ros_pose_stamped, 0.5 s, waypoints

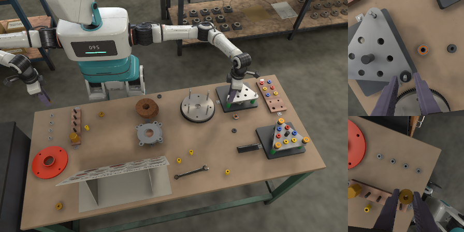R 327 -255 166, 0 0 -100, -94 -34 0, 29. L 319 672 112, 0 0 -100, 98 -18 0, 33. Base. Camera 1089 319 1157, -54 4 -84, 7 100 0
right_pose: {position: {x: 0.3269, y: -0.2550, z: 0.1662}, orientation: {x: 0.818, y: -0.576, z: -0.001, w: 0.001}}
right_gripper: {position: 0.0286}
left_pose: {position: {x: 0.3188, y: 0.6723, z: 0.1122}, orientation: {x: -0.770, y: -0.639, z: 0.000, w: 0.001}}
left_gripper: {position: 0.0327}
base: {forward: 0.0000, left: 0.0000, turn_left: 0.000}

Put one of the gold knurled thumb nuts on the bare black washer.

right_pose: {position: {x: 0.3269, y: -0.2551, z: 0.1663}, orientation: {x: 0.818, y: -0.576, z: -0.001, w: 0.000}}
right_gripper: {position: 0.0004}
left_pose: {position: {x: 0.3204, y: 0.6055, z: 0.1619}, orientation: {x: -0.638, y: -0.770, z: 0.001, w: -0.002}}
left_gripper: {position: 0.0397}
